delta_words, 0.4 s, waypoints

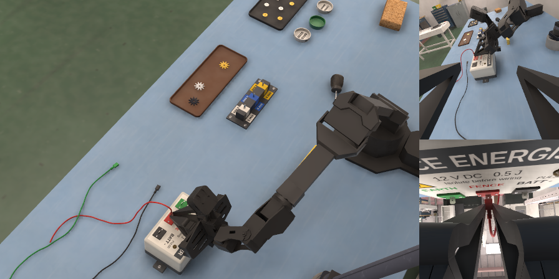R -13 1145 583, -74 47 48, -55 -2 -83, 8. L -66 1019 315, 42 32 85, 79 33 -51, 66. Camera 1242, 5 82 57, 100 -6 0

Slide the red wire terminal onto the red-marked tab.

R down 1 tipaway 0 open 15
